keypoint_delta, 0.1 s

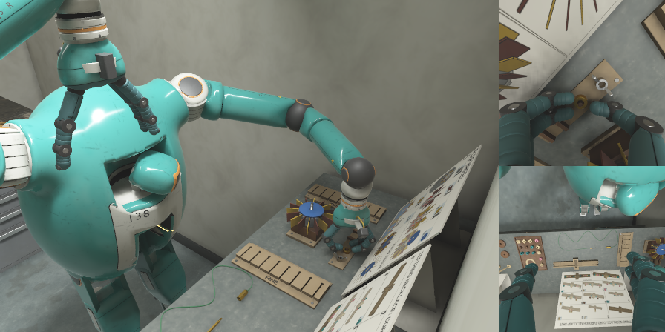R -217 224 493, 1 100 0, 61 -1 79, 126, tips 0 -75 146, 12 74 147, -12 74 147. L 239 646 707, 0 100 2, -100 0 -6, 20, tips 0 19 129, 12 -18 130, -12 -18 131. Base. Camera 660, -1 48 87, 100 2 0

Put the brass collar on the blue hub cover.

R500500500 L500506501496500499505500500t500500500i500500500m500499500 B500500500
